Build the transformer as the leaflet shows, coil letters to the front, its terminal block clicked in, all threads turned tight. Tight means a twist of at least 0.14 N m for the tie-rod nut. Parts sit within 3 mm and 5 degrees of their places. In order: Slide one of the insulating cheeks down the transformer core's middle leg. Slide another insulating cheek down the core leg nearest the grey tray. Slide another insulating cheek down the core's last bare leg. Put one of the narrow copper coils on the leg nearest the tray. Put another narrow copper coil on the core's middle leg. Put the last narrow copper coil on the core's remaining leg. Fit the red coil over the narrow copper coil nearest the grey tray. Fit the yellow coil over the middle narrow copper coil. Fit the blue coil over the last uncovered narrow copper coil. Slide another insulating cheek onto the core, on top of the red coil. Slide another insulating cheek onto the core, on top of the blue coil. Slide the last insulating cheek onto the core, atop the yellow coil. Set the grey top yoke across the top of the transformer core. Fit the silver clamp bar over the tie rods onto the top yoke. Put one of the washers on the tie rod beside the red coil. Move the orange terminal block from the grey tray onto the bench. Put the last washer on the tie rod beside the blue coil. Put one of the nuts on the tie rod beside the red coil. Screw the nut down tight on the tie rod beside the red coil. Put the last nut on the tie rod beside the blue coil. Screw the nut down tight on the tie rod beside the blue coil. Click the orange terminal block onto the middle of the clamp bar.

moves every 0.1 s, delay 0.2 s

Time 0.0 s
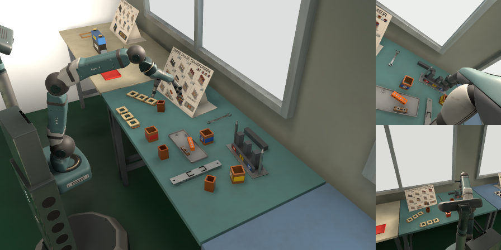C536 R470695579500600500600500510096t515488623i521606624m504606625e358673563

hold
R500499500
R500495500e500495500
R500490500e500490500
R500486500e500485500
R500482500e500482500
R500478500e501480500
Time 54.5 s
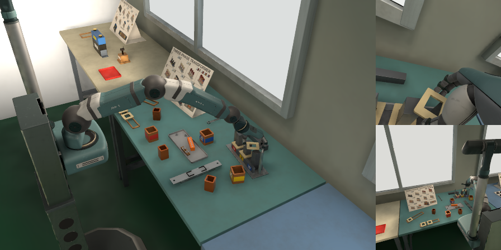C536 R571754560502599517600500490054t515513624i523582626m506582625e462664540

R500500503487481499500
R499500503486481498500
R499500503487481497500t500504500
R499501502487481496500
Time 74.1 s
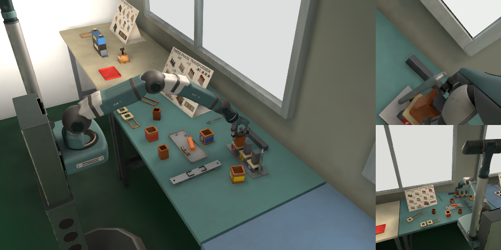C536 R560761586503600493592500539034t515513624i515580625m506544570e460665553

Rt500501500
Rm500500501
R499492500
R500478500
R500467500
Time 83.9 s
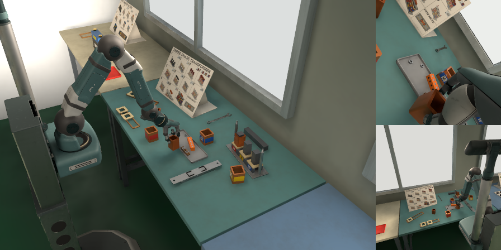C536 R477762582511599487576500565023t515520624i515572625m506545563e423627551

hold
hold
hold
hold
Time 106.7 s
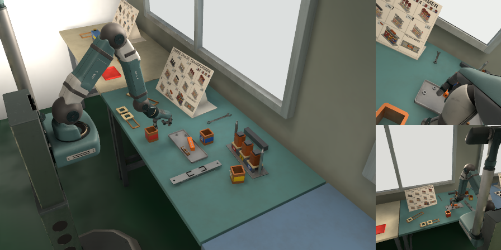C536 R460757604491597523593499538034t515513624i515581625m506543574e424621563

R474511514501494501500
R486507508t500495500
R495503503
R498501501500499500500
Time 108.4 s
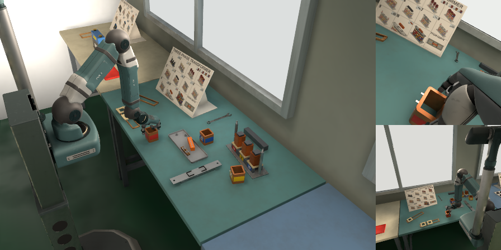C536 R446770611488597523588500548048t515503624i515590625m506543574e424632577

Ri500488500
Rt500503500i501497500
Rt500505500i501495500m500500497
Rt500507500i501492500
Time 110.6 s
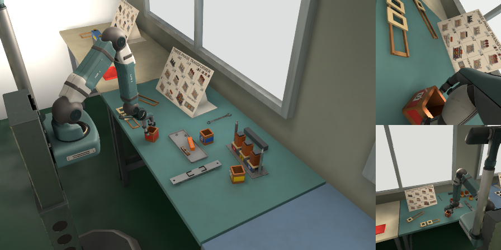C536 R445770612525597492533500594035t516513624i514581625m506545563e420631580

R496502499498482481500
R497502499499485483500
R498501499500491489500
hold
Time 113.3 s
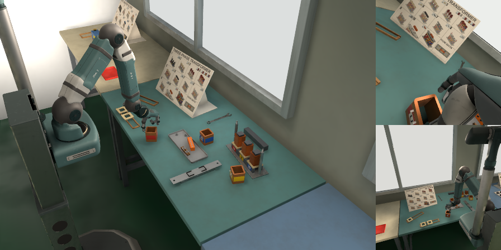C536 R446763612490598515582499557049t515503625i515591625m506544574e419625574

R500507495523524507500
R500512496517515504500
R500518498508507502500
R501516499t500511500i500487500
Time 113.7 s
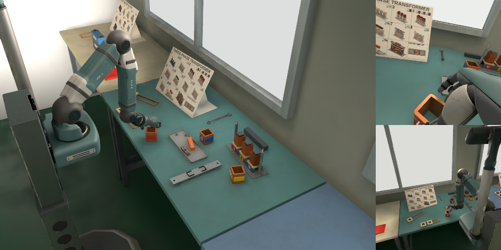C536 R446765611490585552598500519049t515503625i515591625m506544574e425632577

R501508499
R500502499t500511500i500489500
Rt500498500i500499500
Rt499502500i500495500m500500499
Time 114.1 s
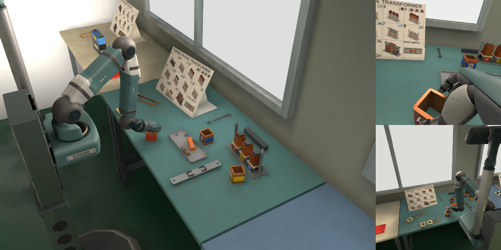C536 R446770611491583556599500516037t516510625i515581625m506544574e429641580

Rt500506499i501491499m500500497
Rt500508499i501490499
Rt500509499i501490499m500500497
Rt500510499i500490499m500500497
Rm500500497
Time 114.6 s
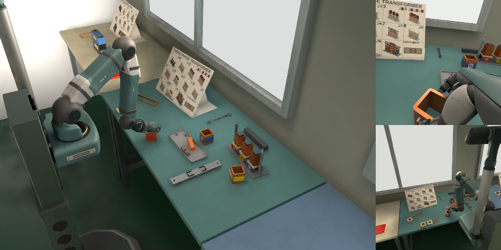C536 R446770611491583556599500516036t515510624i516580625m506544570e429641580

Rm500500497
R500499501496496499500
R500498503487489497500m500500497
R500498504482483495500
R500498504481480494500m500500497
R500498504482479493500
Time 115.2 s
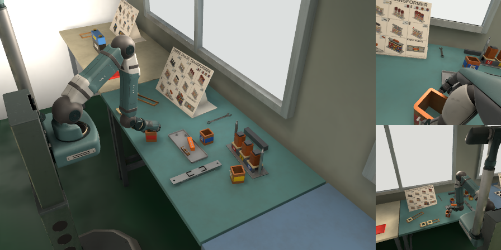C536 R446770611488589544596500527036t515511624i515580625m506544566e427636579

R499498504484479492500
R498499504486478491500t499509500m500501499
R498499504487477490500
R498499503488477489500
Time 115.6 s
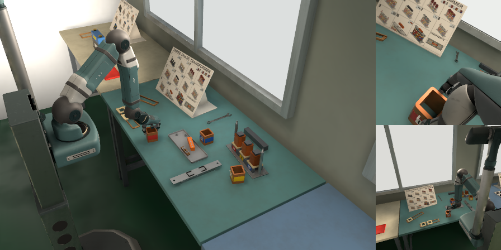C536 R446770611489598519586500552036t516511624i514580625m507544564e424632577

R498500502489477489500
R497500502490477488500
R497500502491478488500
R497500501494484491500
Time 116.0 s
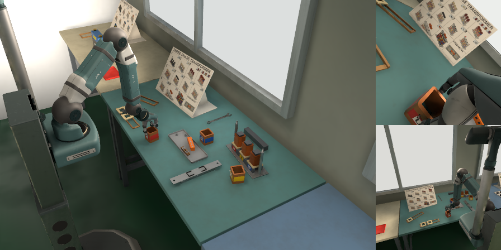C536 R446770611502600499563500578037t516510624i514580625m506545563e421630578

R498500501498493496500
R499500500500498499500
hold
hold
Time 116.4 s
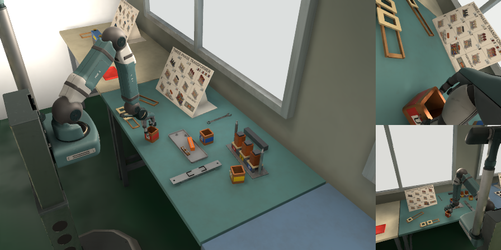C536 R446770612516598492544500590037t515510624i514579625m506545563e420630579

Rt500505500i501495500
Rt501500500i500499500
Rt500498500i500502500
Rt500496500i500504500
Rt500493500i500509500m500499503
Rt500495500m500500506
Rt500498500i501504500m500500506
Rt500501500m500500506
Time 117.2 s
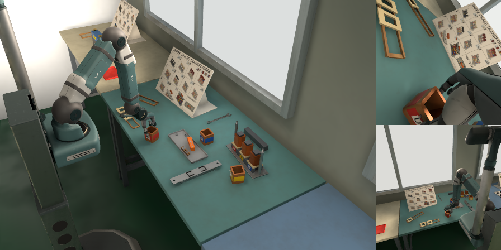C536 R445770612516598492544500590043t515506625i514585625m506544564e420630579

R500500500501502502500m500499505
R501499499502507505500m500499504
R502499498503510506500
R502500498504510506500
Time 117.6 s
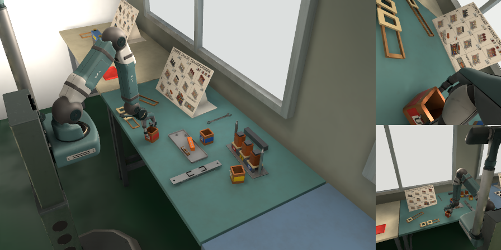C536 R445770612514599493546500589046t515504625i515589625m506543572e420630579

R501500499503508504500t500511500i500488500m500500501
hold
Rt500510500i500495500
R500500500500500500500t500499500i500499500
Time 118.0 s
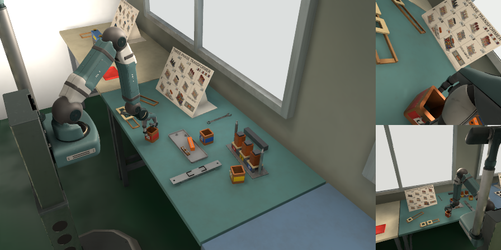C536 R446770611506600496557500582043t515507625i515586625m506543574e421630578

Rt500502500i500495500m500500499
Rt500507499i500490499m500500497
hold
Rt501509499i501490499m500500497
Ri501490499m500500497
Rt500509499m500500497
Rm500500497
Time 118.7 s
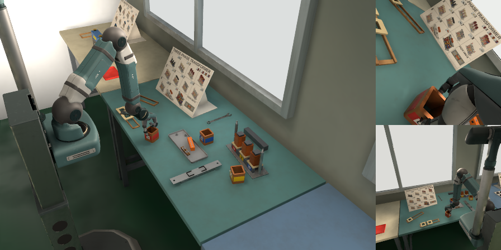C536 R446770611506600496557500582035t515512624i515580625m506543570e421630578

Rt501517498i502483497m500500497
Rt502527495i503473494m500500497
Rt502529494i503471493m500500497
Rt502531494i503470493
Rm500501498
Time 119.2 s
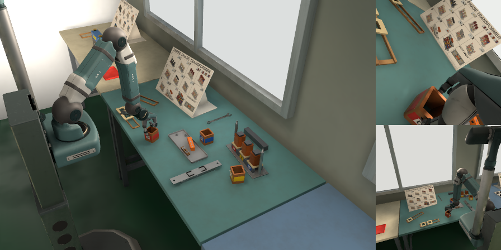C536 R446770611506600496557500582034t515512624i515579625m507543566e421630578

Rt502530494
Rt502528495i503472494
R503492499500501500500t502525496i503475495m500501499
R509478498500502500500t501524496i502476495
R520469496500505500500t501523497i502477496
R533466493500507500500t501522497i502478496
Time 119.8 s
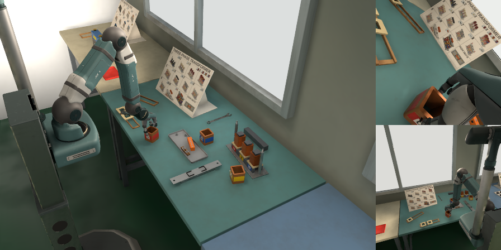C536 R446768611506600496558500582034t515512624i515579625m506545563e420626575

R544468491500509500500
R549472490500510500500t501522497i503479496
R549474490500509500500
R550474489500509500500t501523496i502478496
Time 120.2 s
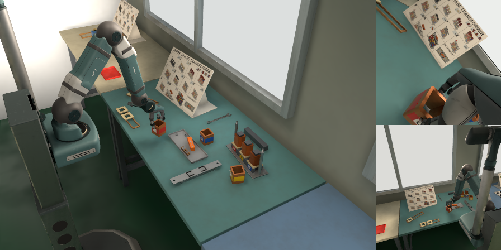C536 R461754609505600495567500574035t515512625i515579625m506545563e420619565

R550474489500508499500t501524496i502477495
R550475489500508499500
R550474489500508500500t501525496i502475495
R550474488500507500500
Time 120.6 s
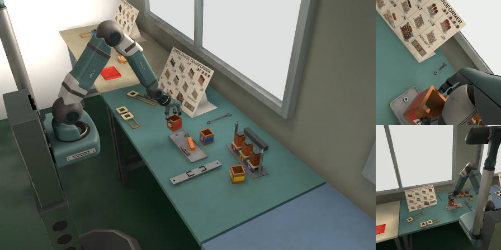C536 R480745605504600495575500566035t515512624i516579625m506545563e422617559

R550474488500506499500
R550475489500506499500
R548475489500506499500
R546476490500505499500
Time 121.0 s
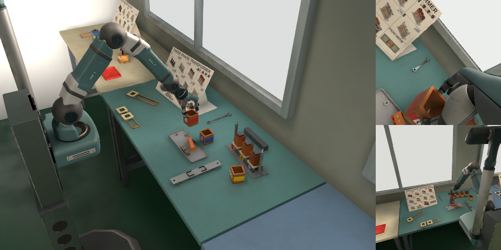C536 R501735601503600494582501558035t515512625i515579625m506545563e426617554

R542477490500505499500
R536481491500504500500
R525486494t501524496i502476495
R512493497500501499500
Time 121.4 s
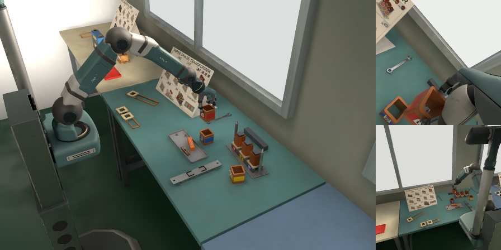C536 R521725597503600494586500551035t515512625i515579625m506545563e431621552

hold
hold
Rt501523496i503477495
R500503499e499504500
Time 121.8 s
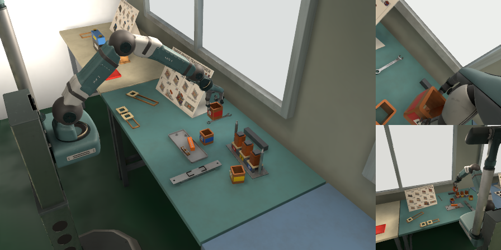C536 R528722596503600494587500549035t515512624i514579625m506545563e434623551

R499512500e499513500
R499520500e500520500
R500522500e500522500
R500521500t501524496e500521500
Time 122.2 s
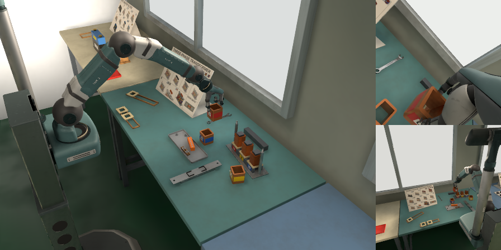C536 R528725596503600494587500549035t515512624i515579625m506545563e434625551

R499516500e499519499
R499508500e499512499
hold
hold
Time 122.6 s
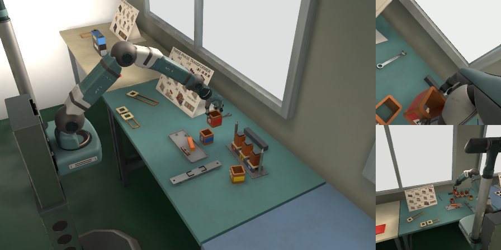C536 R528735596503600494587500549035t515512624i515579625m506545563e434636551

hold
hold
R507484497500501500500
R517470494500502500500
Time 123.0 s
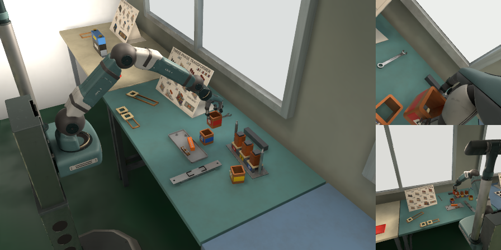C536 R528735596503600494587500549035t515512624i515579625m506545563e434636551

R534466490500503500500
R548471486500504500500
R552480485500505500500
R548491486500504499500
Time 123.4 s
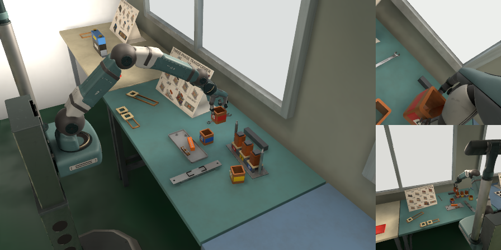C536 R535725594503600493589500547035t515512624i515579625m506545563e435637550

R537511489500503499500
R527529491500502499500
R516538495
R508538497
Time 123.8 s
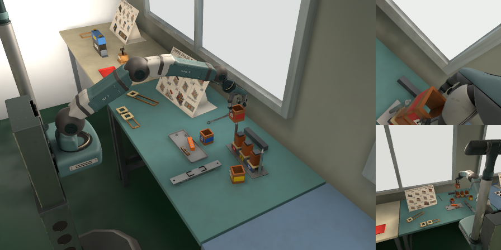C536 R555723588502600493591501541035t515512624i515579625m506545563e447651549

R502531499
R500522499
R500511500
hold
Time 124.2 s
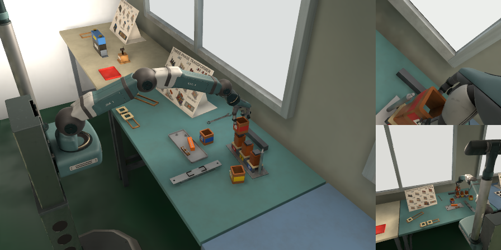C536 R560739587503600492592501540035t515512624i515579625m506545563e452662550

hold
hold
hold
R500500499500501500500
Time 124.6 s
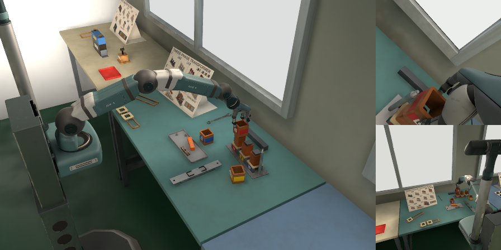C536 R560742587503600492592500540035t515512624i515579625m506545563e453663550

R500502499
R500503499
R500503500
R500503500500501500500
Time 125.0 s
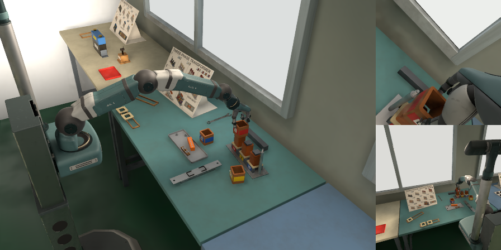C536 R560743587503600493592500540035t515512624i515579625m506545563e453664550

R500503500
R499503500500500500500
R499502500
R499502500
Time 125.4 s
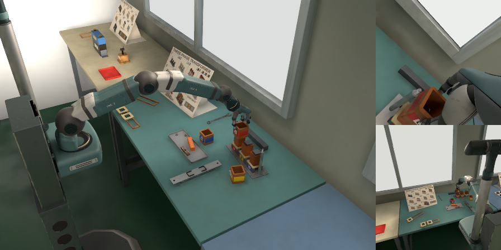C536 R560745587503600493592500539035t515512624i515579625m506545563e453665550

R500503499
hold
hold
hold
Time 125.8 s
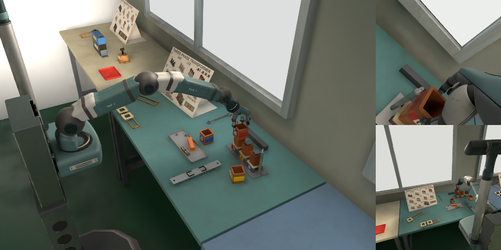C536 R560747587503600493592500539035t515512624i515579625m506545563e454666550

hold
hold
R499507500
R499515501
R500520501
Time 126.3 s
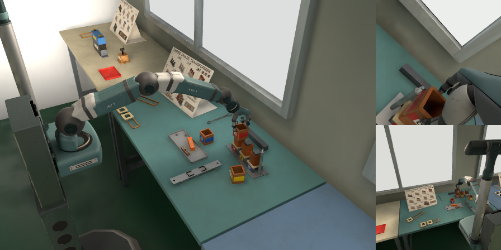C536 R560748587503600493592500539035t515512624i515579625m506545563e454666550

R500520500
R499517500
R499513500
R499507500
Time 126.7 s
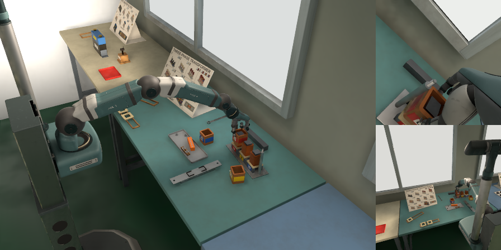C536 R560756587503600493592500539035t515512624i515579625m506545563e455670551

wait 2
R500499500t502518498i502482497
Rt500506500i500494500
Rt500499500i500501500
Rt500497500i500503500
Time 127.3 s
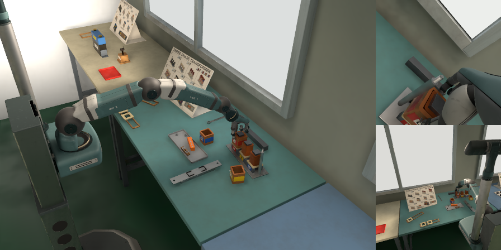C536 R560759587503600493592500539037t515510625i515580626m506545563e456673551

Rt500496500i500505500
Rt500494500i500509500m500499505
Rt500496500i500506500m500499506
Rt500499500m500500506
Rm500500506
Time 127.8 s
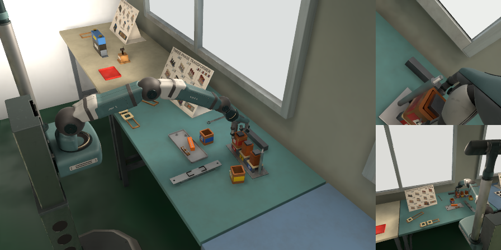C536 R560759587503600493592500539045t515506625i515587626m506544565e456672551

Rm500499505
Rm500499504
hold
hold
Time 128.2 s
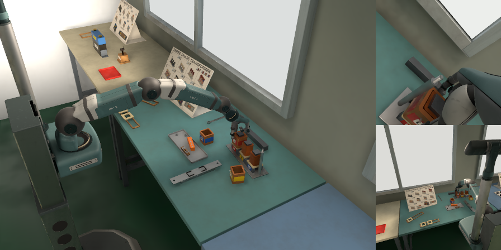C536 R560759587503600493592500539045t515505625i515588626m506543573e456672551

R499486493500501500500
R498474485500502500500t500498500i500502500
R495473469500504500500
R492481454500506500500i500502500
R490489443499507500500
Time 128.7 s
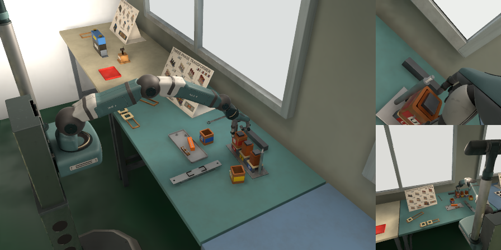C536 R559752582503600493593500537046t515505625i515589626m506543574e454664548

R490497438499508500500
R490507438499508500500
R491514442499508500500
R492519450499507501500
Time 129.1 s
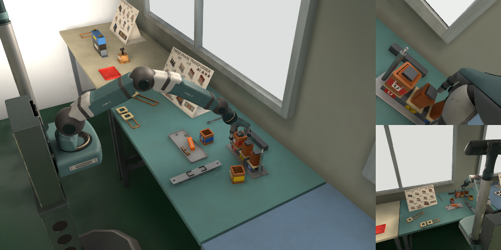C536 R556749561503600492596499528047t515504625i515590626m506543574e451654540

R494522459499506501500
R496521470499504500500
R497518480500503500500
R498511489
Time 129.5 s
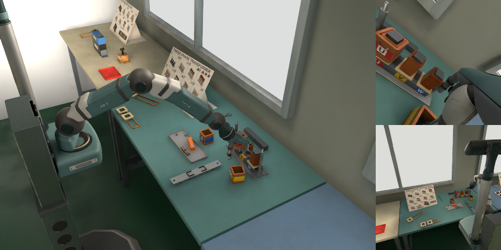C536 R552757538501600491599500517048t515504625i515590626m506543574e452654530

hold
hold
hold
R499510498
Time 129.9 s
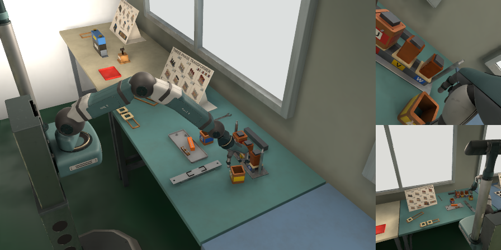C536 R551761535501600491599500515048t515504625i515590626m506543574e453655529

R499520498
R500522499499499500500
R500516499
R499509500
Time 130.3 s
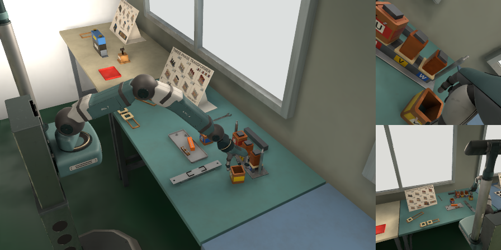C536 R551767534501600491599500515048t515504625i515590626m506543574e454657529

R500503500
hold
Rt500504500i500495500
Rt500510500i500489500
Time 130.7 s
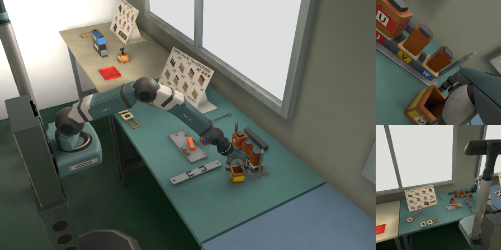C536 R551770534501600490599500516048t515504625i515590626m506543574e455660529

Rt500510500i500489500
Rt500509500i500496500
Rt500498500
Rt501502500i501495500m500500498
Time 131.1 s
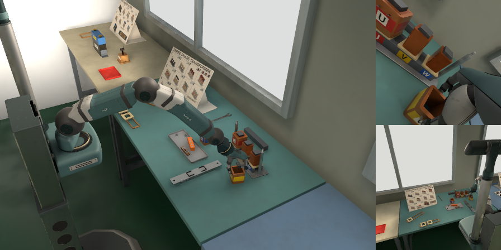C536 R551770534501600490599500516036t515511625i515582626m506543573e455660529

Rt501505499i501491499m500500497
Ri501492499m500500497
Rt500509499i500490499m500500497
Rt500510499i500490499m500500497
Rm500500497
Ri501490499m500500497
R500499500497496499500m500500497
R499499501495493499500
R499499501496494499500m500500497
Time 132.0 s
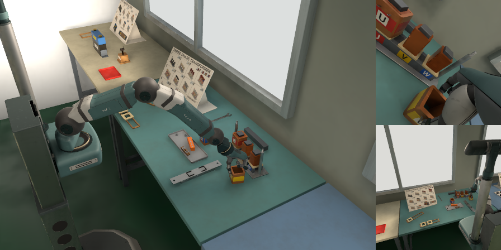C536 R551770534502599490599500517034t515512624i515580625m507543567e455660529

hold
hold
Rm500501499
hold
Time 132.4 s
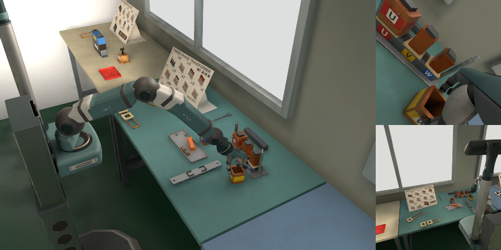C536 R551770534504599485597500523035t515512624i515580625m507544564e455660529

hold
R500498500
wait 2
Rt500512499i501487499
Rt500522497i502478496m500500501
Rt501529494i503471493
Rt501530494i503471493m500501500
